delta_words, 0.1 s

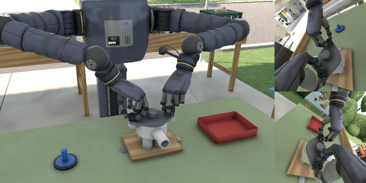R -16 423 735, 0 100 0, 100 0 3, 20, tips 16 29 124, 23 65 125, 5 64 125, -10 41 57, -22 41 52. L 114 423 778, 0 100 0, 56 0 83, 20, tips 15 -28 124, 24 -63 126, 5 -64 125, -10 -41 57, -22 -41 52. Base. Camera 558, 0 42 91, 100 0 0

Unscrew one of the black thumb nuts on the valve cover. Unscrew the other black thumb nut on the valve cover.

R right 0 ccw 20 close 15t502526490i498487496m500487495r500501499l500500499 L away 1 ccw 20 close 15t504473490i498515495m500513494r500499499l500499499 B500500500
